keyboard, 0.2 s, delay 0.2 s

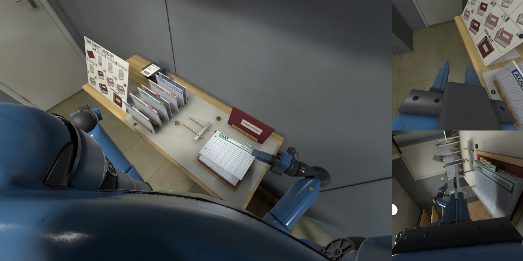R 250 591 230, -87 17 47, 14 98 -11, 4. L -484 538 411, -51 58 64, 85 21 48, 36. Base. Head 17 60. Camera 741, 0 86 50, 100 0 0

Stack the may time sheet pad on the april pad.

R> f4 x4
